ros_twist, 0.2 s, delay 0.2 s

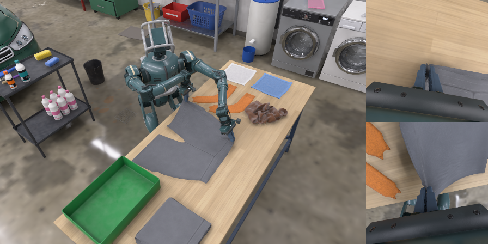R 278 87 124, 1 0 -100, 49 -87 0, 3. L 691 221 48, 38 22 -90, 49 -87 0, 9. Base. Camera 1655 -502 1350, -67 27 -69, 41 91 -4

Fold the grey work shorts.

right_twist: {linear: {x: 0.038, y: -0.068, z: 0.104}, angular: {x: 0.00, y: 0.00, z: 0.00}}
right_gripper: {position: 0.001}
left_twist: {linear: {x: 0.005, y: -0.015, z: 0.031}, angular: {x: 0.02, y: -0.03, z: 0.00}}
left_gripper: {position: 0.005}
cmd_vel: {linear: {x: 0.000, y: 0.000}, angular: {z: 0.00}}
